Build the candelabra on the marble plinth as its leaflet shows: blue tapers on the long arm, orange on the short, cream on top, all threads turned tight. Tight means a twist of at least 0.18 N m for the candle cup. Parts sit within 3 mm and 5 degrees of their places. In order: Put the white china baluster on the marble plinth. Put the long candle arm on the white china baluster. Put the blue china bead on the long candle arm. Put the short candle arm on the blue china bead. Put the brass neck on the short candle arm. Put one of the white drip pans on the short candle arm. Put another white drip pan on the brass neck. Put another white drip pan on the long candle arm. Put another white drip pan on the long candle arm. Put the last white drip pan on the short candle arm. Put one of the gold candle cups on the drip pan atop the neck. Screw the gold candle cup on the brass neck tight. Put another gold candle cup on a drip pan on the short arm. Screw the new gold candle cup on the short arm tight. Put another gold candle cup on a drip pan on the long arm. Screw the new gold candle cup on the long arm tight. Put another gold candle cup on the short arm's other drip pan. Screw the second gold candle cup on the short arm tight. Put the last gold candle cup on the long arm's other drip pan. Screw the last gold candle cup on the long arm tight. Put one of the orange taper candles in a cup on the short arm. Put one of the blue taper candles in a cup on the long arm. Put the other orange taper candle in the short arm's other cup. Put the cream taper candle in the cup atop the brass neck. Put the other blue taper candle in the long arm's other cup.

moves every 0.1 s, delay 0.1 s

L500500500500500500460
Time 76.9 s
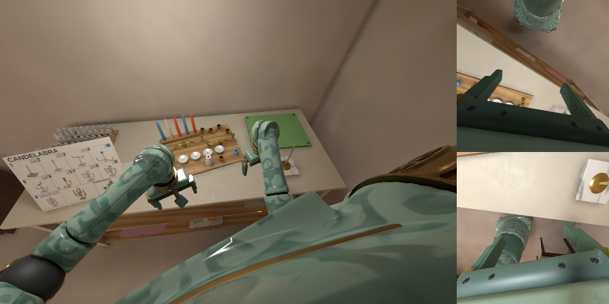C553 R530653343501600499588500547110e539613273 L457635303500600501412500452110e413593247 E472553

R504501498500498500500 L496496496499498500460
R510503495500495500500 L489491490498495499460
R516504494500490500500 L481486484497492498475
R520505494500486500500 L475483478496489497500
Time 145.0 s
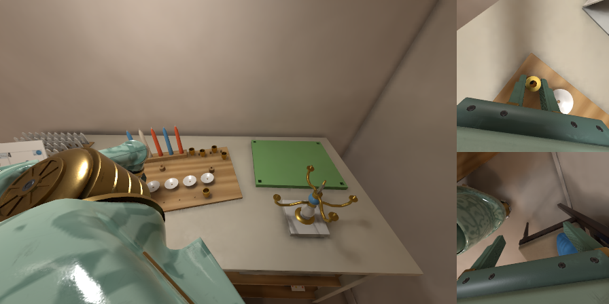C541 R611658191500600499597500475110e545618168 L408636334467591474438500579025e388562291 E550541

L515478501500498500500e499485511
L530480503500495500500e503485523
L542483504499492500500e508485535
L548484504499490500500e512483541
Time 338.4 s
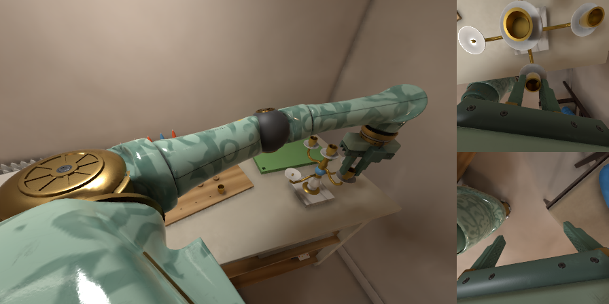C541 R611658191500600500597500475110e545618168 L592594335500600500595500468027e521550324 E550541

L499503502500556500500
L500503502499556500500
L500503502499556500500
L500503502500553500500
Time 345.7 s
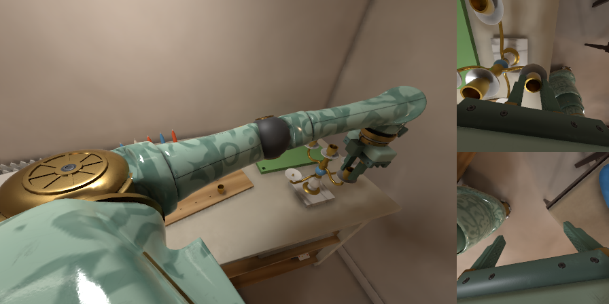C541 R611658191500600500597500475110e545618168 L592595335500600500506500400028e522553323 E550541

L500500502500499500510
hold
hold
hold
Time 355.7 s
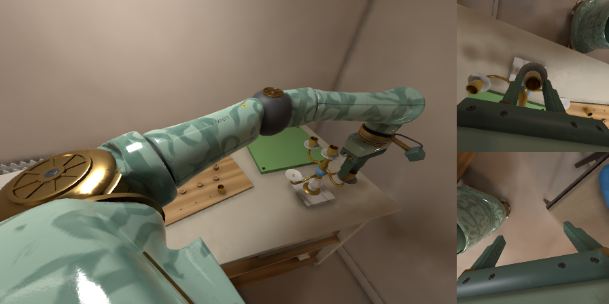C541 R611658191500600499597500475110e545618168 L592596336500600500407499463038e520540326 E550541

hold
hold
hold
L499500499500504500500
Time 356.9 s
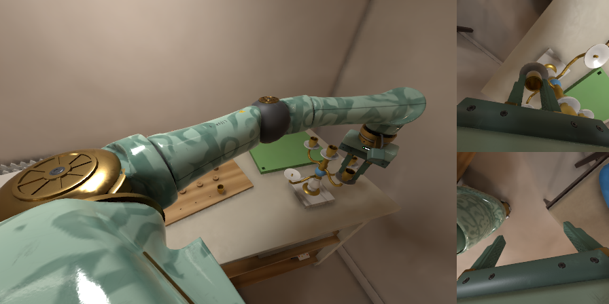C541 R611658191500600500597500475110e544618168 L592596335500600500445500584028e520545326 E550541

L497500503500555500500
L497501503500556500500e499503501
L497501504500556500500
L497502505500555500500
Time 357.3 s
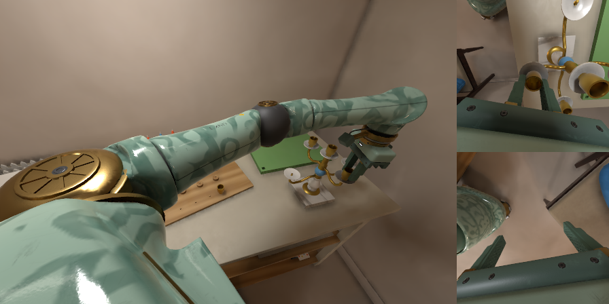C541 R611658191500600500597500475110e545618168 L592595335500600499525501597028e521546325 E550541

L497502505501555500500
L497503506501556500500
L498503506501556500500
L499504507501555500500
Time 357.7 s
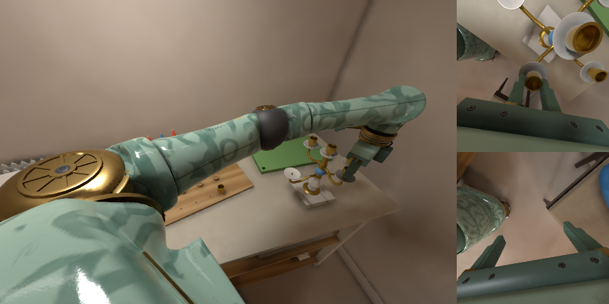C541 R611658191500600500597500475110e545618169 L592595335501600498588500547028e521549326 E550541

L499504507502555500500
L499505507502555500500
L499505507501556501500
L499505507501555501500
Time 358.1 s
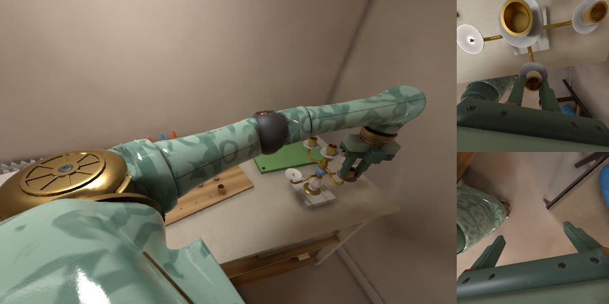C541 R611658191500600500597500475110e545618169 L593595335501600499594499467028e522551324 E550541

L498505507501555501500e500502499
L498504507501555500500e500501500
L499503507501555500500
L499504506501552500500
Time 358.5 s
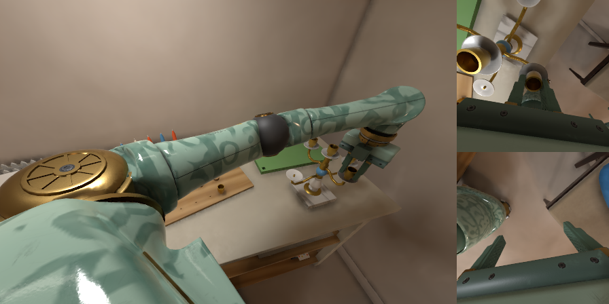C541 R611658191500600500597500475110e545618168 L592595335501600498550498413028e521552324 E550541

L499503505502533500500
L497502505502513501500
L497502505501503501500
L497502505
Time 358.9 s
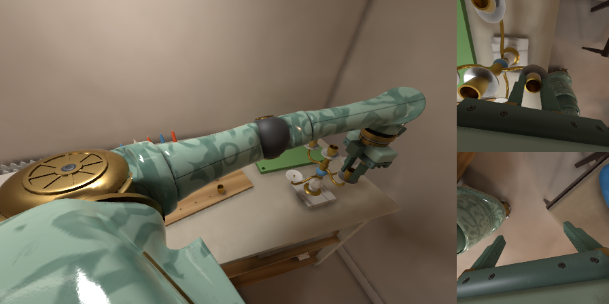C541 R611658191500600500597500475110e545618168 L593596335500600499512499401028e522553323 E550541

hold
L497502505501502501500
L497502505501511501500
L496502505501520501500
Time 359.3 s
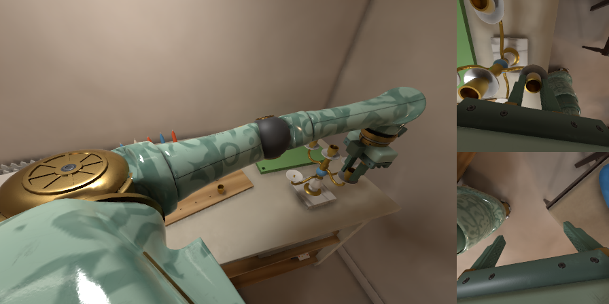C541 R611658191500600500597500475110e544618168 L593596335500600499506499400028e522553323 E550541

L496502505501516500500
L497502505501507500500
hold
hold
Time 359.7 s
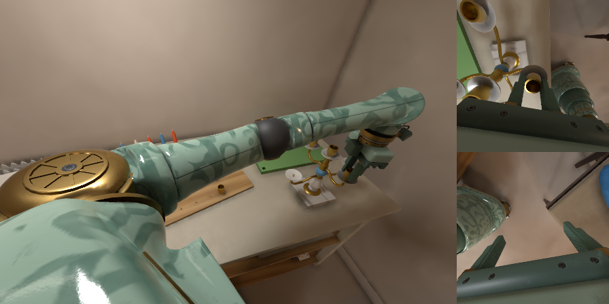C541 R611658191500600500597500475110e545618168 L592596335500600499493499400027e522553323 E550541

L499501505501502500519
hold
hold
hold
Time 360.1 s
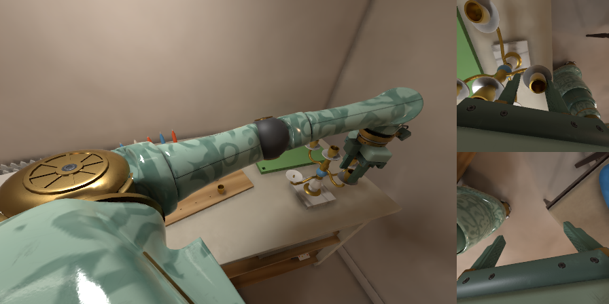C541 R611658191500600499597500475110e545618168 L592596336500600500491500400046e521553322 E550541

L500499499500488500500
L500500500500466501500
L500500500500450501500
L499499499501445500500
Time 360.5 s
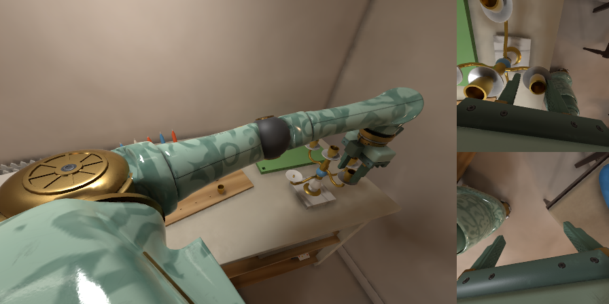C541 R611658191500600499597500475110e545618168 L592596336499600500534500406046e522553322 E550541

L499499500501445500500
L499500500500445500500
L500500500500445500500e499493503
L500499500501445501500
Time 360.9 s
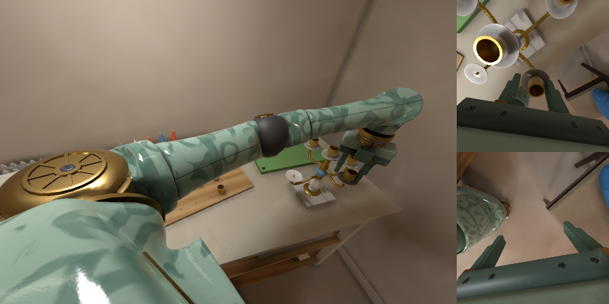C541 R611658191500600499597500475110e545618168 L592596336500600500593500462046e521551324 E550541

L499499500501445501500
L499500499500445500500
L500499500500445500500
L500499500500445500500
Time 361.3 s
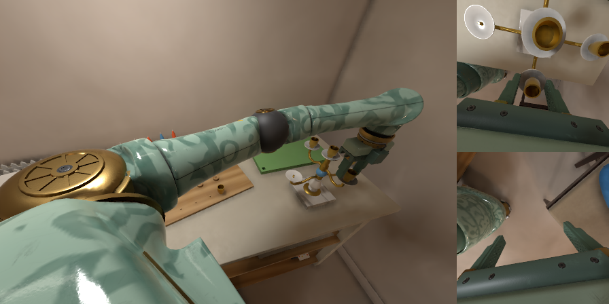C541 R611658191500600499597500475110e545618168 L592596336500600500590500543046e521549324 E550541

L500495499500457500500
L499488500500479500500
L499481502
L498478504
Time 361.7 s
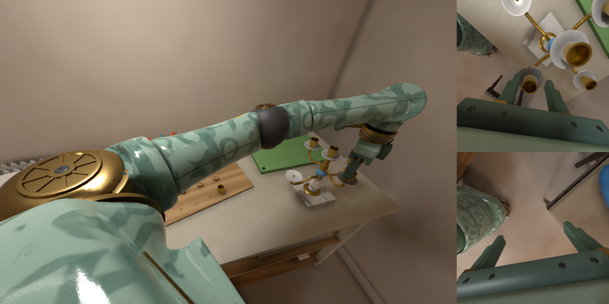C541 R611658191500600499597500475110e545618168 L592592336500600500567500574046e521546325 E550541

L496479510
L494481521
L491486529
L489491534
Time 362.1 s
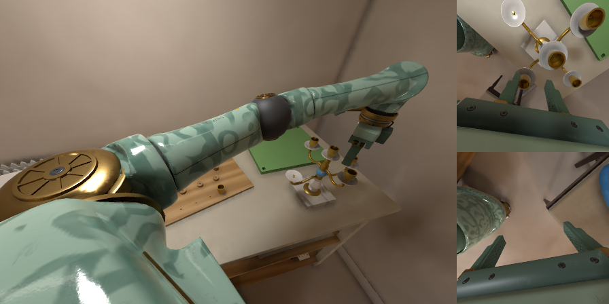C541 R611658191500600499597500475110e545618168 L590584342500600500567500574046e521542326 E550541

L490496532
L492498526
L495499517
L498500507
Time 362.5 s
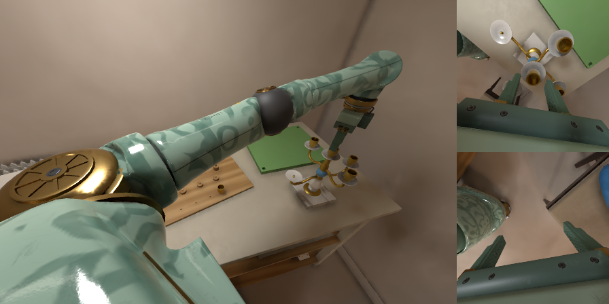C541 R611658191500600499597500475110e545618168 L586583355500600499567501574046e521538325 E550541

hold
hold
L501503497
L503506494501500500500
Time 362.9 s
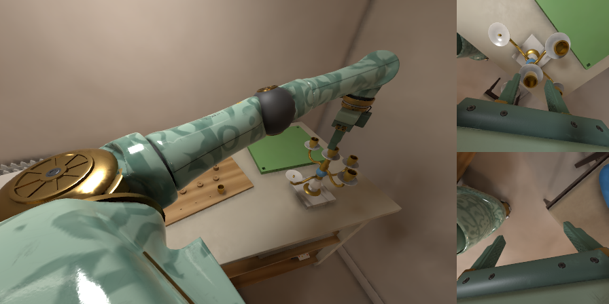C541 R611658191500600499597500475110e545618168 L586583355500600500567500574046e521539325 E550541

L503509495
L501511497
L500511499
L499509500
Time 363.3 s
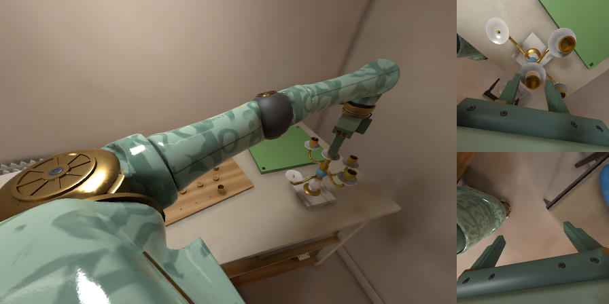C541 R611658191500600499597500475110e545618168 L587588354500600501567500574046e521542325 E550541

hold
hold
L500499499
hold
hold
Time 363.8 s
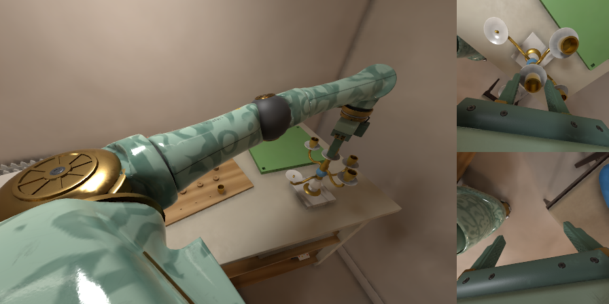C541 R611658191500600499597500475110e545618168 L587589354500600501567500574046e520542325 E550541

hold
L500500500500500500471
hold
hold
hold
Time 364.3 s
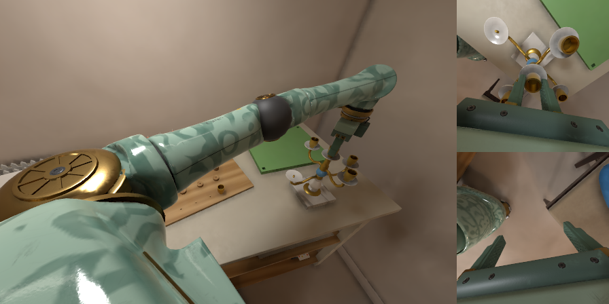C541 R611658191500600499597500475110e545618168 L587589354500600500567500574028e521542325 E550541

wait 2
L500499500499506500500
L500499500499517500500
L499499500500519500500
L499499501500511500500
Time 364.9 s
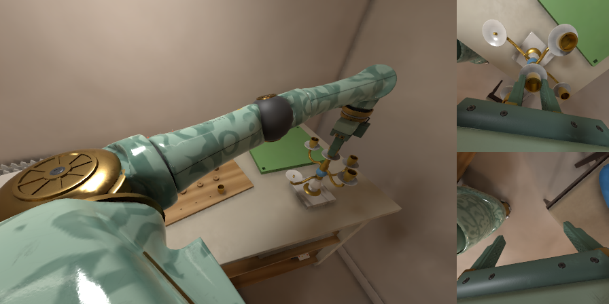C541 R611658191500600500597500475110e545618168 L587589354500600500575500566028e521542325 E550541

hold
hold
hold
L500499501500513500500
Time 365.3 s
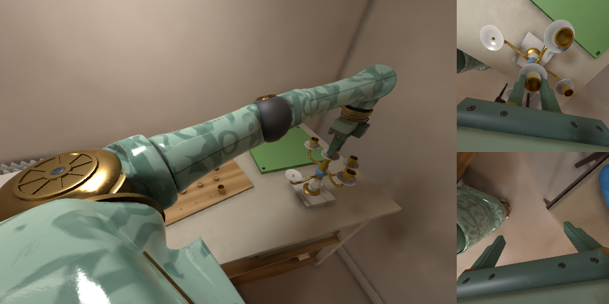C541 R611658191500600500597500475110e545618168 L587589354500600500580500560027e521543325 E550541

L500499501499523500500
L500499500499518500500
hold
hold
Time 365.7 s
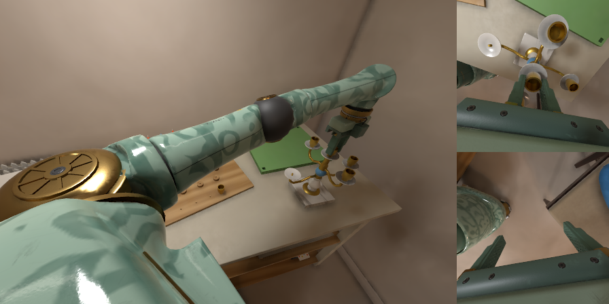C541 R611658191500600499597500475110e545618168 L587589354499600500590501543028e522543324 E550541

L501499500500503500519
hold
hold
hold
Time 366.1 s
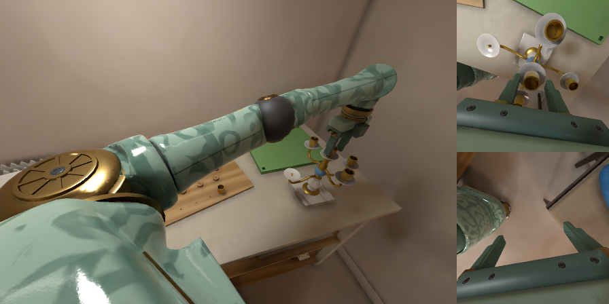C541 R611658191500600499597500475110e544618168 L587589354499600500591501541047e522542324 E550541

L499499499500497499500
L499500499500477500500
L499500500500456500500
L500499500501447500500e499496503
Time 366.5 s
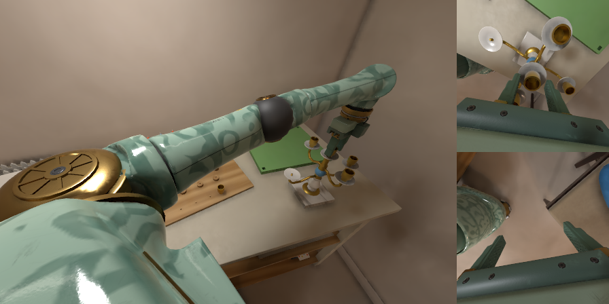C541 R611658191500600499597500475110e544618168 L587589354500600500573500569047e521543325 E550541

L499500500500445500500
L499499500500444500500
L500500500500445501500
L500499500500445501500
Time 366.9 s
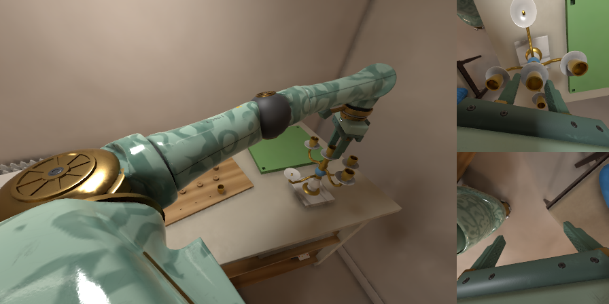C541 R611658191500600499597500475110e545618168 L587589354500600500509500600047e520541326 E550541

L500499499500445500500
L499499500501445500500
L499500500501445500500
L500499499500445500500e499495501
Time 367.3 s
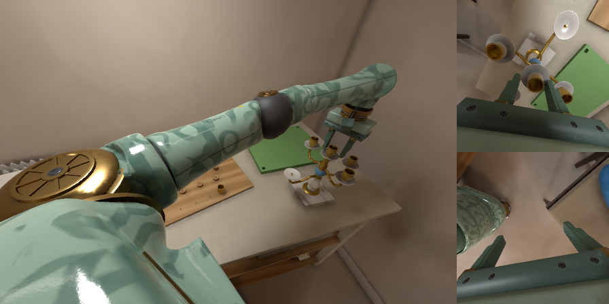C541 R611658191500600499597500475110e545618168 L587589354500600500432500574047e521541325 E550541

L500499499500445500500
L499499500500445500500
L499498500500448500500
L498489500500468500500
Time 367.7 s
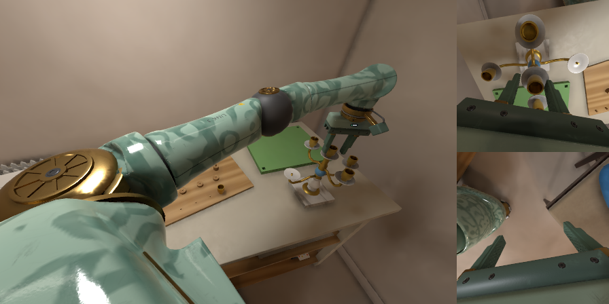C541 R611658191500600499597500475110e545618168 L587589354500600500400500491047e520539326 E550541

L495480500500489500500
L482480500
L467486501
L454496502e446499542
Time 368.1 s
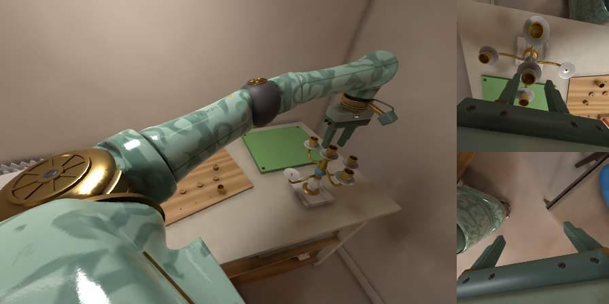C541 R611658191500600500597500475110e544618168 L579582354500600500402500481047e510537335 E550541

L447505501
L444512499
L445516499
L447518499499502501500
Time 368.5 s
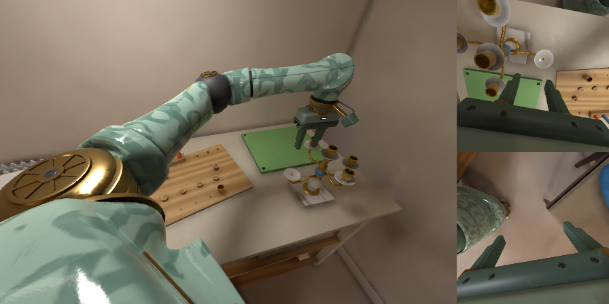C541 R611658191500600500597500475110e545618168 L557586354501600501402501481047e485539349 E550541

L447521499499504501500
L448522499499506501500
L449524499499507501500
L450526498499508501500
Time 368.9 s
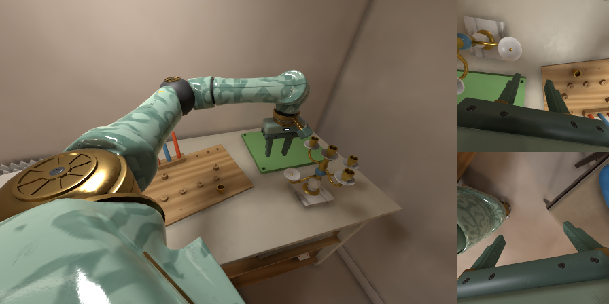C541 R611658191500600500597500475110e545618168 L535595354501600501401501488047e462544352 E550541

L451527498499508501500
L452528498499507501500
L452529498499506500500
L454529498
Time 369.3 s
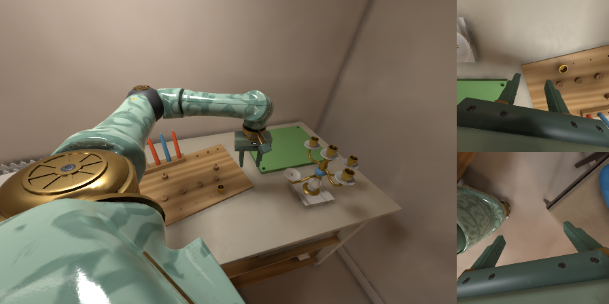C541 R611658191500600500597500475110e545618168 L514608353500600500400500499047e441548349 E550541

L457529497500501501500
L463527497
L469524498
L477519499
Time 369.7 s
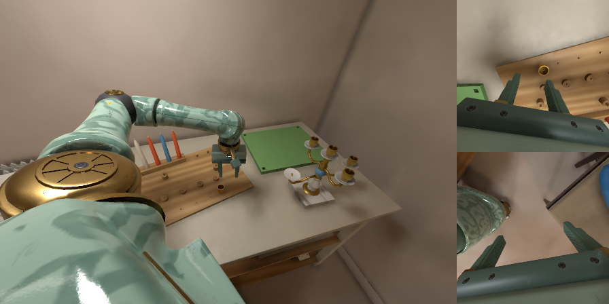C541 R611658191500600500597500475110e545618168 L498620352500600500400500500047e428548344 E550541

L484515499
L491509499
hold
hold
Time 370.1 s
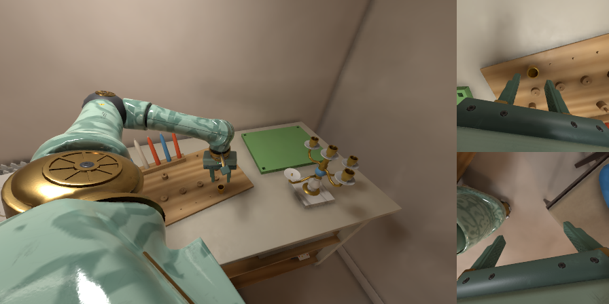C541 R611658191500600499597500475110e545618168 L493624351500600500400500500047e425548343 E550541

hold
L500509500
L500518501
L500524501500500499500
L500525501
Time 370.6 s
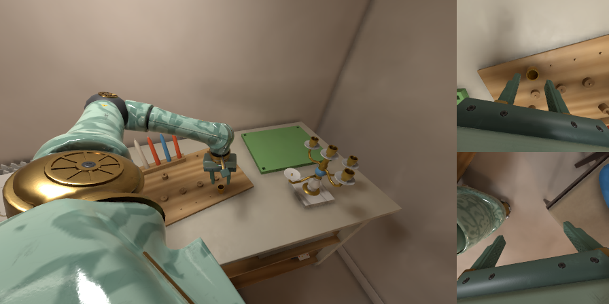C541 R611658191500600499597500475110e545618168 L493629352500600500400500500047e426550343 E550541

L499522500
L499517500
L500509500
hold
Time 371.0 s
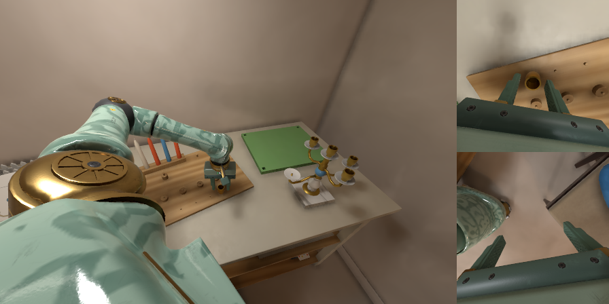C541 R611658191500600499597500475110e545618168 L493638352500600500400500500047e428553344 E550541

hold
hold
hold
L500499500500500500471
hold
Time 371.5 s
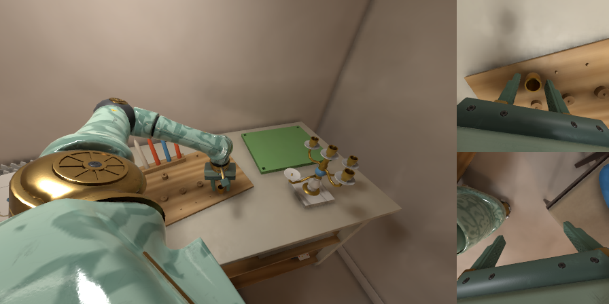C541 R611658191500600499597500475110e545618168 L493638352500600500400500500045e428553344 E550541

hold
hold
L501495500
L504485501
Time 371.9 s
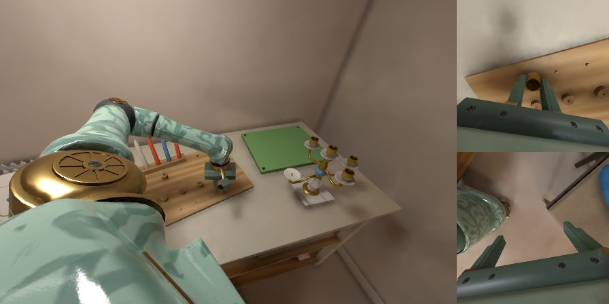C541 R611658191500600499597500475110e545618168 L493638352500600500400500500028e428553344 E550541

L514478503
L528477506
L540476508
L546474508
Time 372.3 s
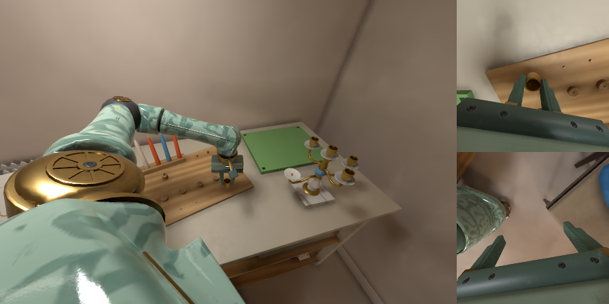C541 R611658191500600499597500475110e545618168 L502629354500600500400500500028e431552345 E550541

L548473506500499500500
L548472505501498500500
L548472504501496500500
L548472503500493500500
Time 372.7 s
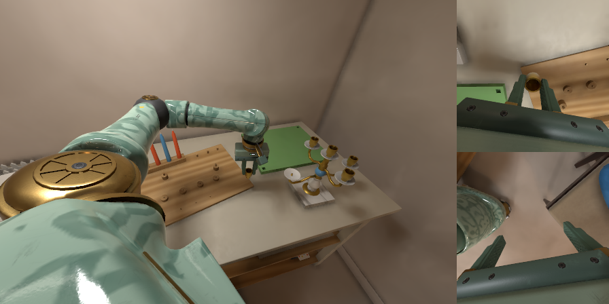C541 R611658191500600499597500475110e545618168 L522617357500600500400500498028e449554350 E550541

L547472501500492500500e546487503
L546472500501492500500
L543474498501492500500
L537479497501494499500
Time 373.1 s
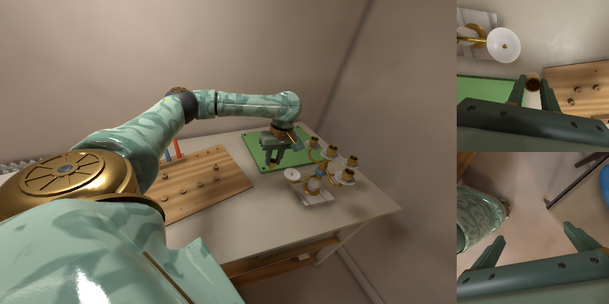C541 R611658191500600499597500475110e545618168 L545604357499600500401499484028e473548351 E550541

L530485496501496499500
L522492494500497500500
L514496495
hold
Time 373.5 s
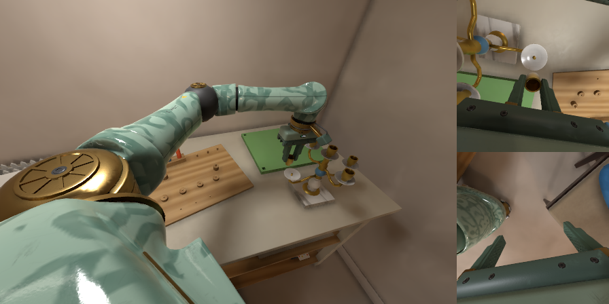C541 R611658191500600499597500475110e544618168 L555600355499600500402499480028e484545349 E550541

L500500499
hold
hold
L501500492
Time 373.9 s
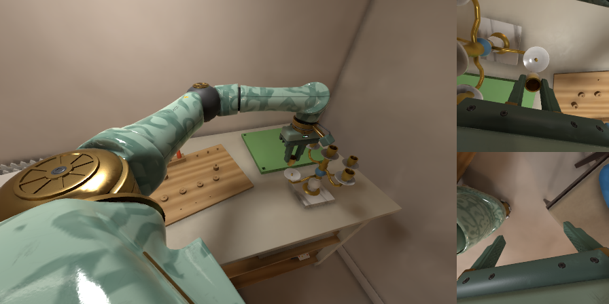C541 R611658191500600499597500475110e545618168 L556600355499600500402499480027e484545349 E550541

L502502485500500499500
L503503483
L502504486
L501504491
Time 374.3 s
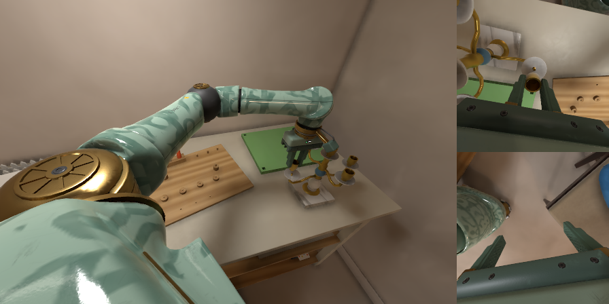C541 R611658191500600499597500475110e545618168 L557601350500600500402500480028e484546349 E550541

L501504496
L500503498
hold
hold
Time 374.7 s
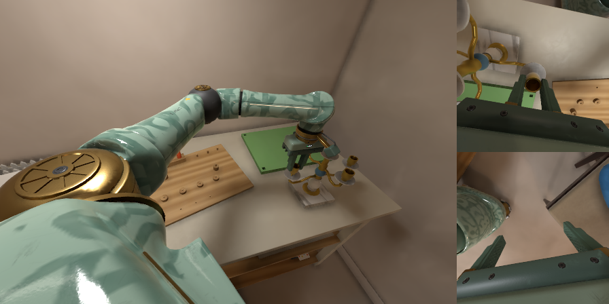C541 R611658191500600499597500475110e545618168 L557603348500600500402500480027e484547349 E550541

hold
L500500500
L500501500
L500504500
L500506500
L499506500
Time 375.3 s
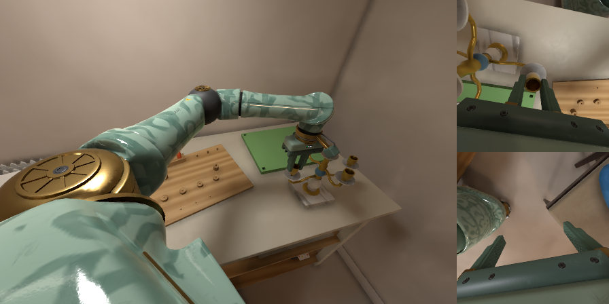C541 R611658191500600499597500475110e545618168 L557604348500600500402500480027e485547349 E550541

L500507500
hold
hold
hold
